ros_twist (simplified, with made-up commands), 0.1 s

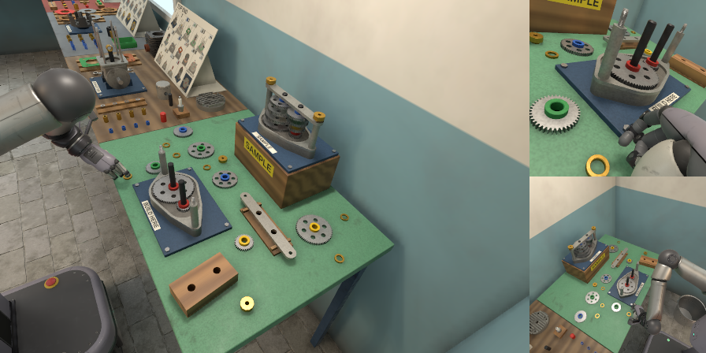R 406 18 27, 42 17 -89, 35 -94 -1, 22, tips 13 15 90, 13 64 92, 5 36 62, -8 34 55. Base. Camera 343 -725 636, 46 59 -67, 83 -54 10

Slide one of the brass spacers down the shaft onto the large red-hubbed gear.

twist: {linear: {x: 0.025, y: 0.007, z: -0.079}, angular: {x: 0.00, y: 0.00, z: 0.00}}
gripper: {position: 0.023}
thumb: {thumb_x: 0.000, thumb_y: 0.000, thumb_z: 0.000}
index: {index_x: 0.000, index_y: 0.000, index_z: 0.000}
middle: {middle_x: 0.000, middle_y: 0.000, middle_z: 0.000}
ring: {ring_x: 0.000, ring_y: 0.000, ring_z: 0.000}
cmd_vel: {linear: {x: 0.000, y: 0.000}, angular: {z: 0.00}}
